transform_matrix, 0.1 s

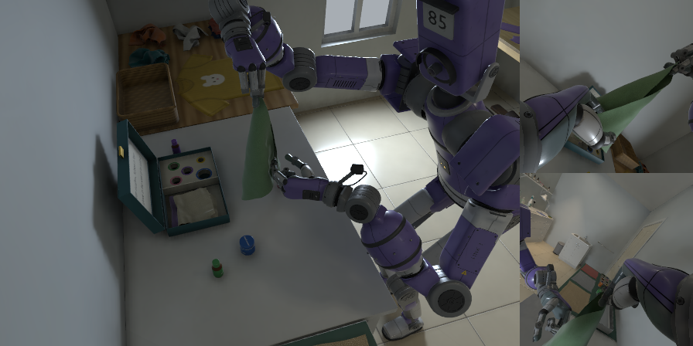R 549 -47 472, 1 40 -91, 0 91 40, 0, tips 6 50 121, 19 38 120, 6 46 62, -11 43 56. L 502 -37 289, 17 -99 0, -99 -17 0, 12, tips 15 -28 124, 15 -66 125, 6 -44 74, -10 -40 66. Base. Camera 711 624 971, -15 -68 -72, -96 27 -5
right matrix: -1.000 0.005 0.006 0.549 0.007 0.915 0.404 -0.047 -0.003 0.404 -0.915 0.472; gripper: 0.000; thumb: 0.006 0.050 0.121; index: 0.019 0.038 0.120; middle: 0.006 0.046 0.062; ring: -0.011 0.043 0.056
left matrix: 0.000 -0.986 0.168 0.502 0.001 -0.168 -0.986 -0.037 1.000 0.000 0.001 0.289; gripper: 0.012; thumb: 0.015 -0.028 0.124; index: 0.015 -0.066 0.125; middle: 0.006 -0.044 0.074; ring: -0.010 -0.040 0.066
base: 0.000 0.000 0.000

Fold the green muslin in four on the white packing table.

right matrix: -1.000 0.005 0.005 0.549 0.006 0.915 0.404 -0.047 -0.003 0.404 -0.915 0.472; thumb: 0.016 0.059 0.120; index: 0.020 0.034 0.119; middle: 0.006 0.045 0.063
left matrix: 0.000 -0.986 0.168 0.502 0.001 -0.168 -0.986 -0.036 1.000 0.000 0.001 0.281; gripper: 0.011; middle: 0.006 -0.044 0.073
